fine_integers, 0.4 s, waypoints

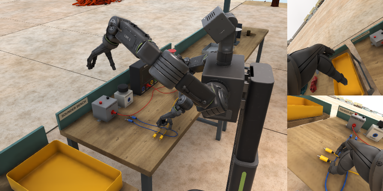R 333 -60 43, 3 41 -91, 100 -9 0, 14, tips 14 21 91, 14 58 91, 5 37 62, -8 34 55, -18 32 50. L 528 212 535, 0 0 -100, -100 0 0, 81, tips 13 10 103, 18 -89 104, 3 -90 105, -11 -90 102, -24 -88 86. Base. Camera 44 1099 973, 28 -81 -50, -95 -31 -3
33342,-6046,4269,-20820,-18991,-4449,1364,1437,2099,9077,1423,5782,9147,520,3666,6216,-838,3354,5538,-1779,3218,4967,52816,21201,53518,22212,-22199,-25,8060,1267,1035,10330,1773,-8904,10425,334,-8954,10525,-1054,-9011,10210,-2366,-8788,8574,0,0,0

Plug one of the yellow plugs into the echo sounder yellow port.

33662,-3563,653,-20946,-18865,-4578,1377,1430,2054,9078,1420,5771,9150,500,3657,6174,-844,3345,5541,-1750,3222,4970,52814,21231,53522,22221,-22209,-7,8060,1267,1035,10330,1773,-8904,10425,334,-8954,10525,-1054,-9011,10210,-2366,-8788,8574,0,0,1
